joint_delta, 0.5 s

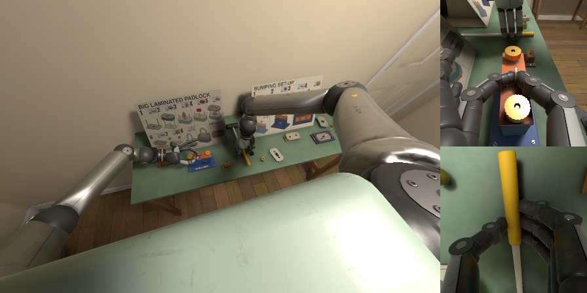R joints 73 42 -105 92 -69 -11 49, 466 -263 877, -10 -4 -99, 0 100 -4, 12, tips 0 -15 145, 23 14 146, 0 14 146, -23 14 147. L joints 35 32 -56 75 -56 29 102, 485 -6 952, -10 -95 -31, -99 11 -4, 0, tips 0 10 143, 23 -78 145, 0 -3 144, -23 -78 145. Torso joints 888. Base. Head -16 58. Camera 122 -20 1599, 50 -15 -85, -28 -96 0

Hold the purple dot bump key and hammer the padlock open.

R501461492482464480548488t500520491i500489496m500486494r500487495 L500500500501499500500500t500484492i500500500m500528480r500500500 B500500500 E501500
